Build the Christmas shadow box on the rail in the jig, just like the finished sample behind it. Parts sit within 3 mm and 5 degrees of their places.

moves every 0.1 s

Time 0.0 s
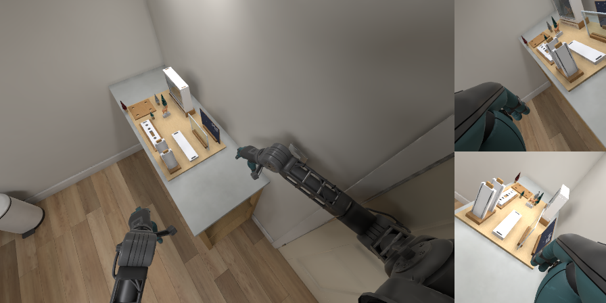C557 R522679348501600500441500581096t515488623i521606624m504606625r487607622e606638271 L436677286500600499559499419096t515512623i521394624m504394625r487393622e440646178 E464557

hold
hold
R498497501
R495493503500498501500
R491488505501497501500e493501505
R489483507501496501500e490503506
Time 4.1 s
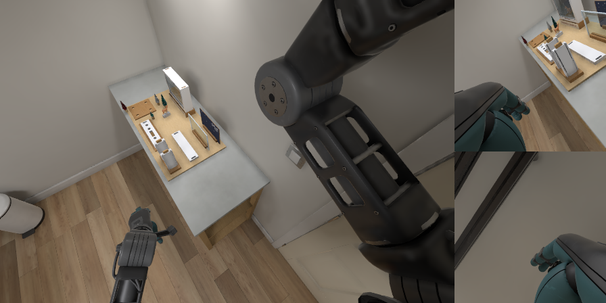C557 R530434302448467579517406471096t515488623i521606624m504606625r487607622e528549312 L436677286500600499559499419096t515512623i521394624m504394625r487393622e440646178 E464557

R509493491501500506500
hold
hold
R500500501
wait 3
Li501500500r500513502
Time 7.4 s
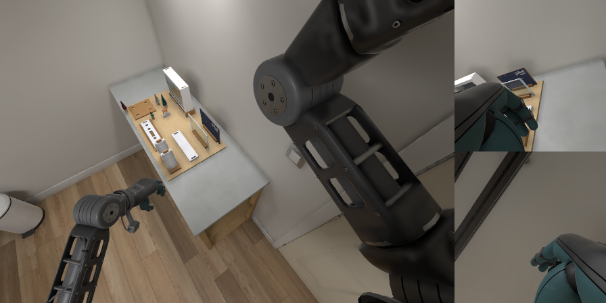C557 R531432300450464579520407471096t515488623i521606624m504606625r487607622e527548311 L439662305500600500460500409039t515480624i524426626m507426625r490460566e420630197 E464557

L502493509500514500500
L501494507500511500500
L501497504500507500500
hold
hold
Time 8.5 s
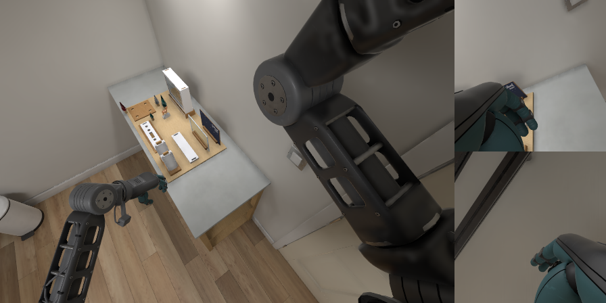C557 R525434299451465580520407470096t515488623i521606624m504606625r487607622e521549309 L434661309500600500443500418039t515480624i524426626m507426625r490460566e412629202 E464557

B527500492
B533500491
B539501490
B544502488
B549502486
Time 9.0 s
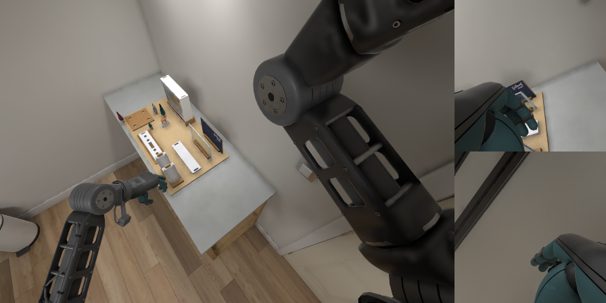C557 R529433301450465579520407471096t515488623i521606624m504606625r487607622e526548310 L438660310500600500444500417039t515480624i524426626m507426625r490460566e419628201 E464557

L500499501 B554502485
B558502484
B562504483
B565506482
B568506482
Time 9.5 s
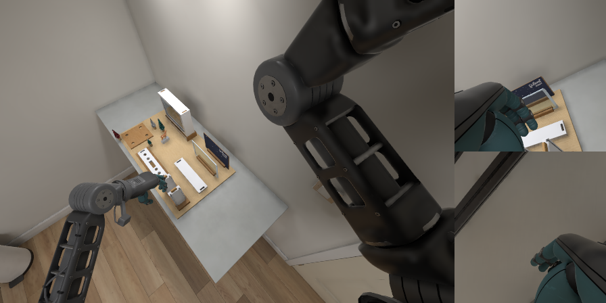C557 R528431301451464580520407471096t515488623i521606624m504606625r487607622e526546310 L437658311500600500443500418039t515480624i524426626m507426625r490460566e417626202 E464557

B571507481
B572508480
B573509480
B573511480
B572512480
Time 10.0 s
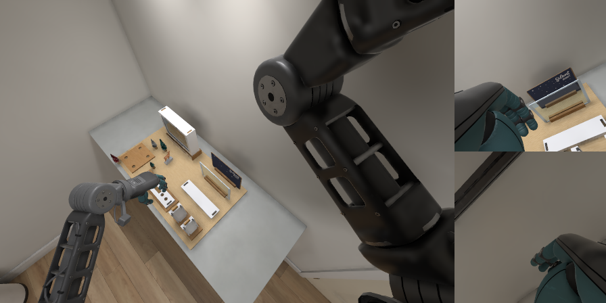C557 R528431299450464579520407471096t515488623i521606624m504606625r487607622e524546310 L437658307500600500444500417039t515480624i524426626m507426625r490460566e416626201 E464557

B571513480
B570514481
B568514482
B565514482
B562515483
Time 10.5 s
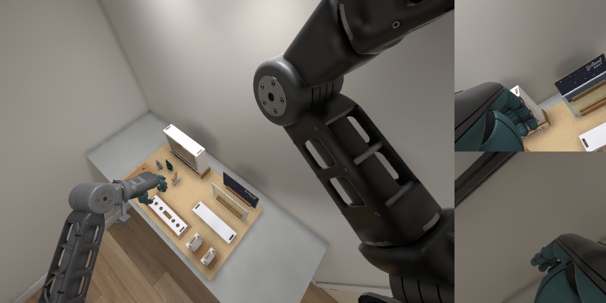C558 R531432301450464579520407471096t515488623i521606624m504606625r487607622e529547310 L439659310500600500444500417039t515480624i524426626m507426625r490460566e421627201 E464557

B558515484
B553514485
B549514486
B544513487
B539511489
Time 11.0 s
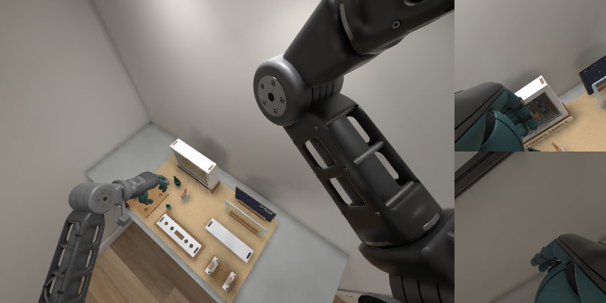C557 R532432302450464579520407471096t515488623i521606624m504606625r487607622e529547312 L441659311500600500444500417039t515480624i524426626m507426625r490460566e422627203 E464557

B533510490
B527509492
B521507494
B515505496
B508503498
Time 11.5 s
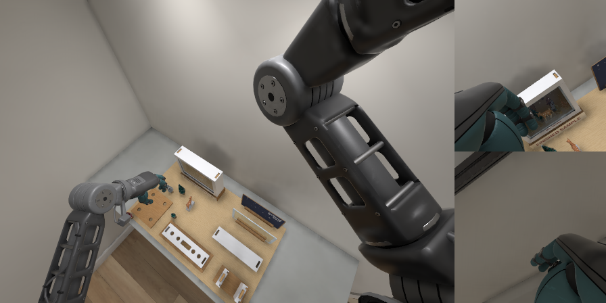C557 R531431299449464578521407471096t515488623i521606624m504606625r487607622e527547310 L439658306500600500445500416039t515480624i524426626m507426625r490460566e420626199 E464557

hold
hold
hold
hold
hold
R500502500 L500502500
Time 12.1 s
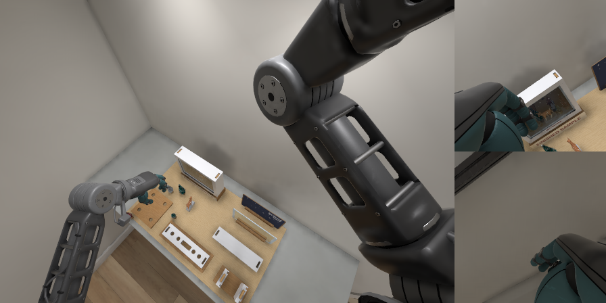C557 R531431298449464578521407471096t515488623i521606624m504606625r487607622e527547310 L440658306500600500445500416039t515480624i524426626m507426625r490460566e420626200 E464557

R500506500e500506500 L500506500e500506500
R500511500e500511500 L500511500e500512500
R500515500e500516500 L500516500e500517500
R500519500e500520500 L500519500e500519500
R500524500e500524501 L500524500e501522499
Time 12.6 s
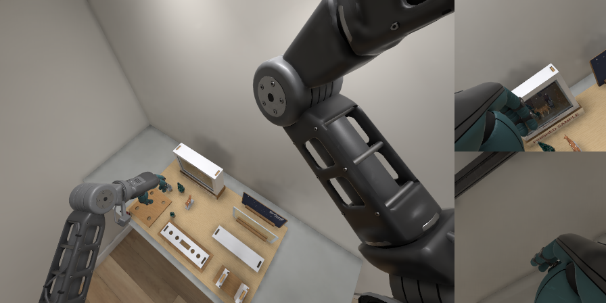C557 R528435298451464579520407471096t515488623i521606624m504606625r487607622e524549309 L437662308500600500443500418039t515480624i524426626m507426625r490460566e415628202 E464557

R500526500e500525501 L500526500e501522499
R500523500e500523500 L500523500e500521500
R500522500e500522500 L500522500e500521500
R500521500e500521500 L500521500e500521500
R500520500e500520500 L501520500e500521500
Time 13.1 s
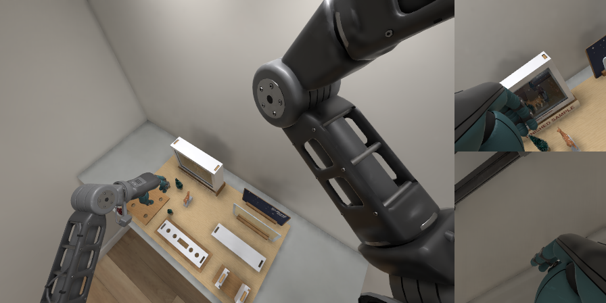C557 R529434300450464579520407471096t515488623i521606624m504606625r487607622e524548311 L437661309500600500444500417039t515480624i524426626m507426625r490460566e417626202 E464557

R500520500e500520500 L500520500e500521500
R500521500e500521500 L500521500e500521500
R500521500e500521500 L500521500e500521500
R500521500e500521500 L500521500e500521500
R500521500e500521500 L500521500e500521500
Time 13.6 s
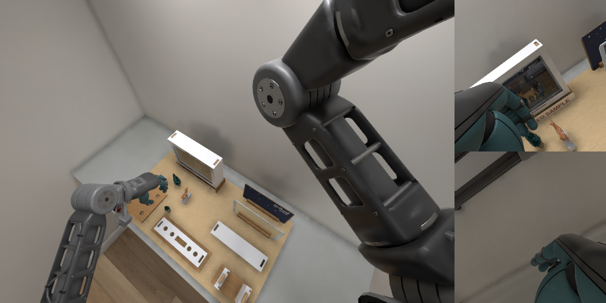C557 R535433299451464580520407470096t515488623i521606624m504606625r487607622e531546311 L443660310500600500443500418039t515480624i524426626m507426625r490460566e421625204 E464557

R500520500e500520500 L500520500e500521500
R500520500e500520500 L500520500e500521500
R500521500e500522500 L500521500e500521500
R500521500e500521500 L500521500e500521500
R500521500e500521500 L500521499e500521500
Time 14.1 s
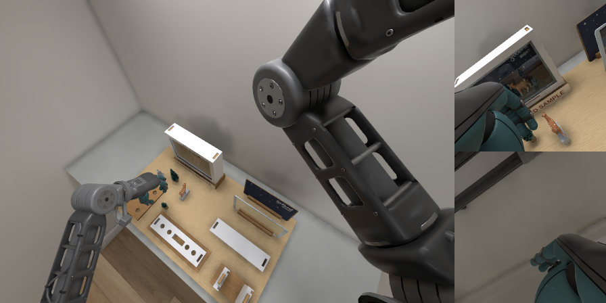C557 R527434296450464579520407471096t515488623i521606624m504606625r487607622e523548308 L436661305500600500445500417039t515480624i524426626m507426625r490460566e416626198 E464557

R500520500e500520500 L500520500e500521500
R500521500e500521500 L500521500e500521500
R500521500e500521500 L500521500e500521500
R500519500e500519499 L500519500e499520500
R500514500e500515498 L500514500e498519501
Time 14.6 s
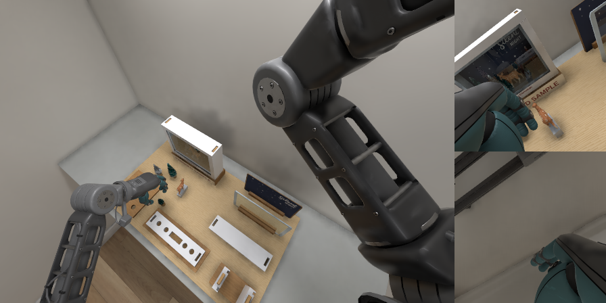C557 R536433298450465579520406471096t515488623i521606624m504606625r487607622e531547309 L444660307500600500444500417039t515480624i524426626m507426625r490460566e423626201 E464557

R500508500e500510499 L500508500e499513501
R500503500 L500503500
R500501500
hold
hold
hold
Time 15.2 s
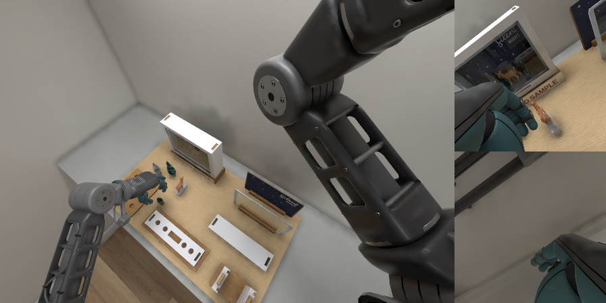C557 R532433298451464580520407470096t515488623i521606624m504606625r487607622e527548309 L440660308500600500443500418039t515480624i524426626m507426625r490460566e418628202 E464557

L500495506
L499490512500501500500
L499489514500502500500
L499492510
L500495506
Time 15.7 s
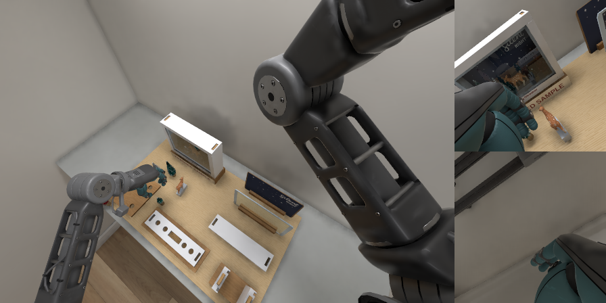C557 R532433298451464580520407470096t515488623i521606624m504606625r487607622e527548309 L440656312500600500442500419039t515480624i524426626m507426625r490460566e418625207 E464557

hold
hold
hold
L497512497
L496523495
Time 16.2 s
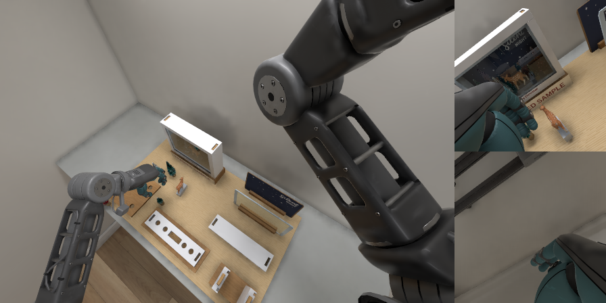C557 R532433298451464580520407470096t515488623i521606624m504606625r487607622e527548309 L439659312500600500442500419039t515480624i524426626m507426625r490460566e419626207 E464557

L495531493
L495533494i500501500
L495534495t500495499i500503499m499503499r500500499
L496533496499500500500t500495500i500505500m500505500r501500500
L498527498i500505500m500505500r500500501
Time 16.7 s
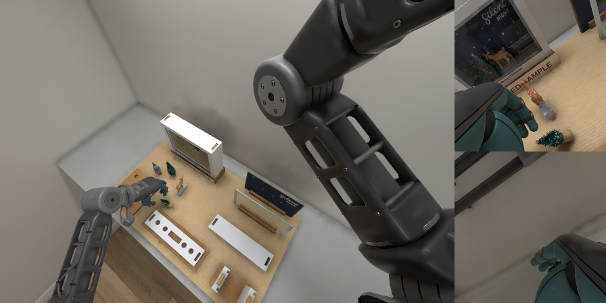C557 R532433298451465580520407470096t515488623i521606624m504606625r487607622e527548309 L437676310500600499442499419032t515476624i524430625m506429625r490460566e421630203 E464557

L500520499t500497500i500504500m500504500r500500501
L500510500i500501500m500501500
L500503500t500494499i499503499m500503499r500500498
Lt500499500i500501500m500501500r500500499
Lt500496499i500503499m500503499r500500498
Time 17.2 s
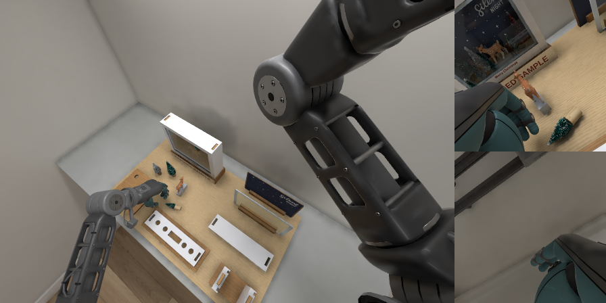C557 R532433298451464580520407470096t515488623i521606624m504606625r487607622e527548309 L437680310500600499442499419024t515472624i523433625m506433625r490460565e422631203 E464557

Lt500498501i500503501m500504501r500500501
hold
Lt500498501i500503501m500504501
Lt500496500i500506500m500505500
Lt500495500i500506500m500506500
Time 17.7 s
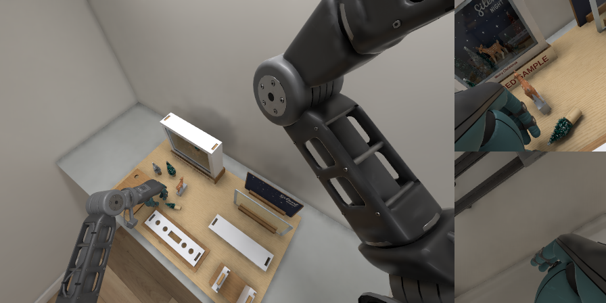C557 R532433298451464580520407470096t515488623i521606624m504606625r487607622e527548309 L437680310500600499442499419013t516468625i524439626m506439626r490460566e422631203 E464557

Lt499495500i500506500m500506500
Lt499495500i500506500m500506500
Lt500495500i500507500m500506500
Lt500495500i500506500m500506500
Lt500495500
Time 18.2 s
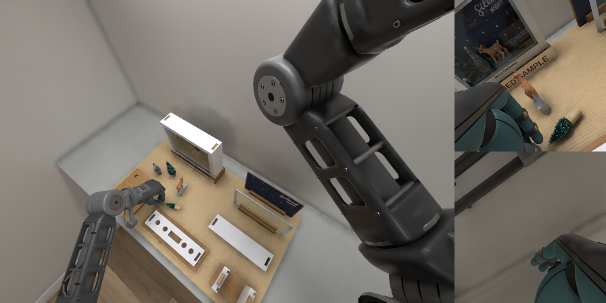C557 R532433298451464580520407470096t515488623i521606624m504606625r487607622e527548309 L437680310500600499442499419000t515460625i524448626m506449626r490460566e422631203 E464557

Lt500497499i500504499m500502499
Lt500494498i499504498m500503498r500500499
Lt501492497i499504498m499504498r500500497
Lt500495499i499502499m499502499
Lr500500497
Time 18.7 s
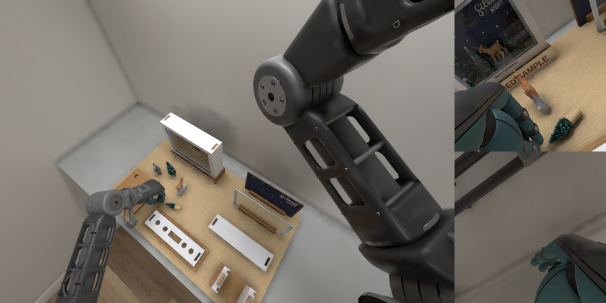C557 R532433298451464580520407470096t515488623i521606624m504606625r487607622e527548309 L437680310500600499442499419000t515458624i524450625m506450625r490460563e422631203 E464557

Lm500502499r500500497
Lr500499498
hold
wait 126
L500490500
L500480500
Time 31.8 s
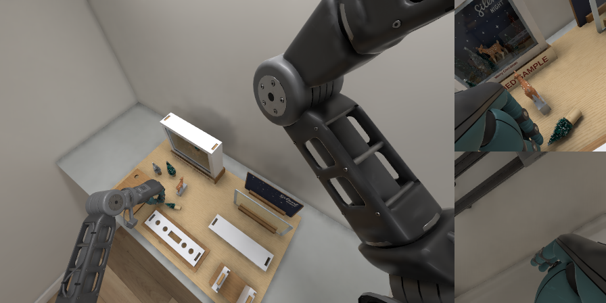C557 R532433298451464580520407470096t515488623i521606624m504606625r487607622e527548309 L437679309500600499442499419000t515458625i524450625m506450625r490459561e422631203 E464557

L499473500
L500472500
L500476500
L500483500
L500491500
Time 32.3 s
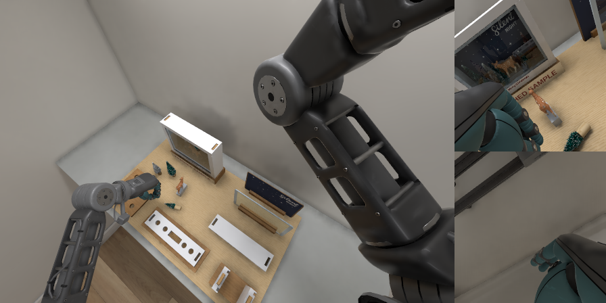C557 R532433298451464580520407470096t515488623i521606624m504606625r487607622e527548309 L437666310500600499442499419000t515458625i524450625m506450625r490459561e419628204 E464557

hold
hold
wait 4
Lt501498499i500499500
Lt500508502i502487503m499505495r500500501
Lt500525503i501470504m498513476r500501502
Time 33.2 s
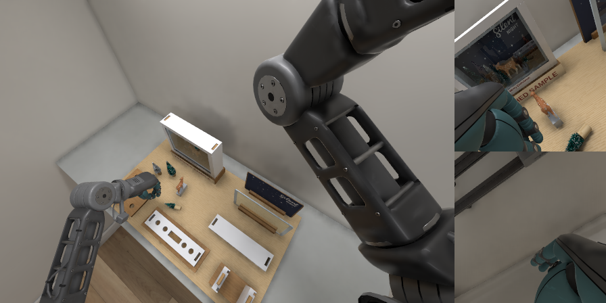C557 R532433298451464580520407470096t515488623i521606624m504606625r487607622e527548309 L437665310500600499442499419000t515462625i525443627m506452622r490459562e419628204 E464557

Lt499535502i496458501m499511460r500501503
Lt501539499i493462497m501502460r500501504
Lt501531496i494476495m501494473
Lt500521496i494486496m501495488
hold
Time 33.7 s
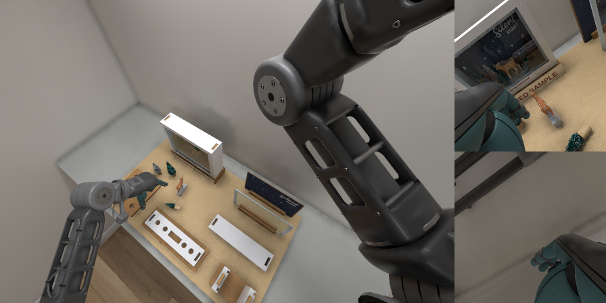C557 R532433298451464580520407470096t515488623i521606624m504606625r487607622e527548309 L437665310500600499442499419066t515509624i517399625m506457575r490460566e419628204 E464557

hold
hold
L501503499499497497500t500488501i499511501
L502507499497494493500t500484501
L503512499495491489500t500486501i500513501
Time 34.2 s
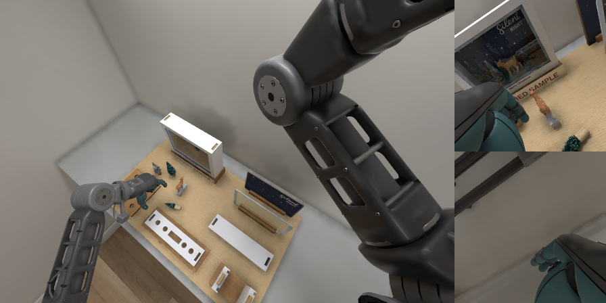C557 R532433298451465580520407470096t515488623i521606624m504606625r487607622e527548309 L438666309505600497445500416056t515502625i515405626m506457575r490460566e419629203 E464557

L504514500494489486500t500489500i500510500
L504515499493489485500t500488500i500511500
L504515498493489486500t500488500i500510500
L503514498494489487500t500489500i500510500
L504513499495490488500t500491500i500511500
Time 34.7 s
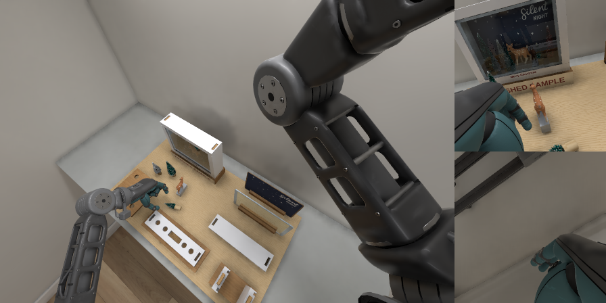C557 R532433298451465580520407470096t515488623i521606624m504606625r487607622e527548309 L441674308534593488465501406028t515483625i515422626m506457575r490460566e424632203 E464557

L503510499496493491500t500498499i500505499m500500499
L501506499497495494500t501483497i502519496m500500497r500500498
L500503499t500497500i500503500m500499500r500500501
L501501500500499499500t500501500i500499500m500500501r500500501
Lt500505501i499494501r500500501
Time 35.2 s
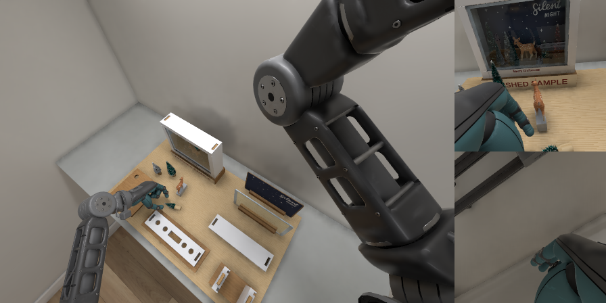C557 R532433298451464580520407470096t515488623i521606624m504606625r487607622e527548309 L442677308542590487472500404016t515475624i516432625m506456574r490460566e425633203 E464557

hold
L500502500t500497500i499502500
L505511499t500496500i500503500m500500499r500500499
L510521497t500498500i500502500m500499500r500499500
L512524497t500497500i500502500r500500499
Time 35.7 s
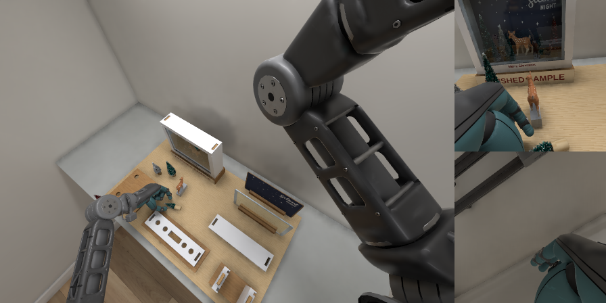C557 R532433298451465580520407470096t515488623i521606624m504606625r487607622e527548309 L445683307542590488471500404015t515475624i515431625m506457574r490459566e427635202 E464557

L509520497t500501500i500499500m500500501r500500501
L505511499500500501500t500497500i500503500m500500499r500501500
Lt500501500i500499500m500501500
Lt500496499i500503499m500500499r500500499
Lt500496500i500504500m500500501r500499500
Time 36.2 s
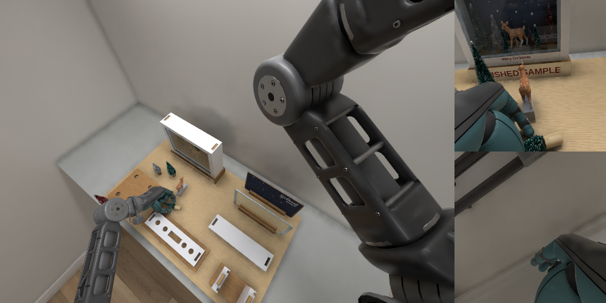C557 R532433298451464580520407470096t515488623i521606624m504606625r487607622e527548309 L447687307541590488471500404012t515472624i516433625m506457574r490460565e429636202 E464557

Lt500497500i500503500
Lt500498501r500500501
Lt500497500i500503500
Lt500497500
Lt500496500
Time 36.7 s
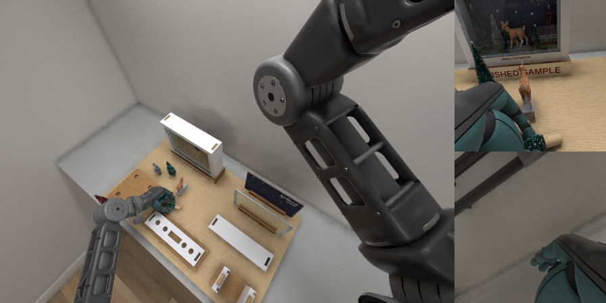C557 R532433298451464580520407470096t515488623i521606624m504606625r487607622e527548309 L447687307541590488471500404007t515468624i516436625m506457574r490460566e429636202 E464557

Lt500501500i500499500
Lt500497499i500503499m500500499r500500499
Lt500496499i500504499m500500497r500500497
Li500505499
Lm500500497r500500497
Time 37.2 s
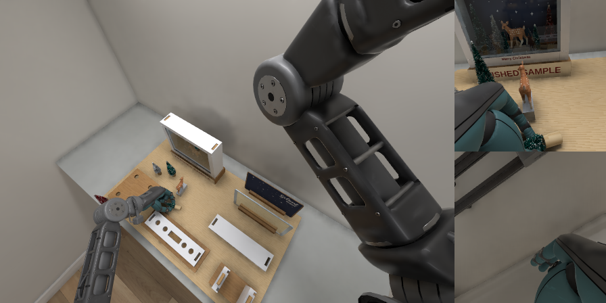C557 R532433298451464580520407470096t515488623i521606624m504606625r487607622e527548309 L447687307541590488471500404005t515468624i515437625m506457572r490460564e429636202 E464557

Lt500495499m500500497r500500497
Lm500500497
Lt501494498i501504499m500500497r500499497
Li501505499m500500497
Lr500499498
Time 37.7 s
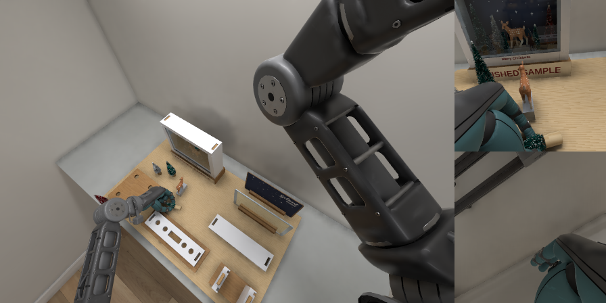C557 R532433298451464580520407470096t515488623i521606624m504606625r487607622e527548309 L447687307541590488471500404005t515467624i516438625m506456568r490459560e429636202 E464557

Lm500499498
Lt500494499i500506499r500499499
Lm500499498r500499499
Li501507498r500499499
Lt500492498i501508498r500500499
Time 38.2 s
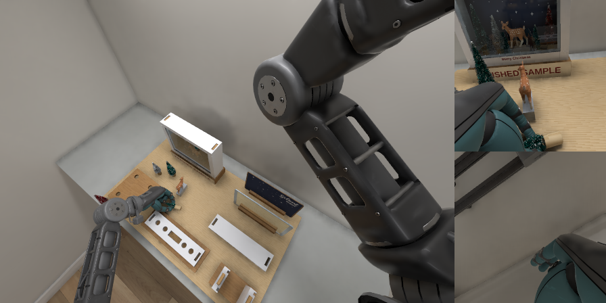C557 R532433298451464580520407470096t515488623i521606624m504606625r487607622e527548309 L447687307541590488471500404005t515467624i515438625m506455565r490457558e429636202 E464557

Lt501491498r500500499
L500499499m500500499r500500499
L500491499i501508498
L500483498m500500499r500499499
L504481493502501504500t501491497i501509497m500500499
